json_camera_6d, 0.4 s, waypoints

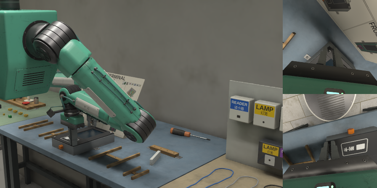R -285 203 1644, 1 97 24, -68 -17 72, 8. L -237 143 1887, 0 97 24, 99 3 -12, 18. Base. Camera 638, 0 -97 -23
{"right": {"position": [-0.285, 0.203, 1.644], "rotation": [-0.736, 0.170, -0.655, -0.677, -0.168, 0.717], "gripper": 0.008}, "left": {"position": [-0.237, 0.143, 1.887], "rotation": [0.129, -0.235, 0.963, 0.992, 0.034, -0.125], "gripper": 0.018}, "base": [0.000, 0.000, 0.000]}

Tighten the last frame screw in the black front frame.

{"right": {"position": [-0.285, 0.203, 1.643], "rotation": [-1.000, 0.007, 0.007, 0.005, -0.238, 0.971], "gripper": 0.018}, "left": {"position": [-0.237, 0.143, 1.887], "rotation": [-0.570, -0.197, 0.798, 0.822, -0.136, 0.553], "gripper": 0.000}, "base": [0.000, 0.000, 0.000]}
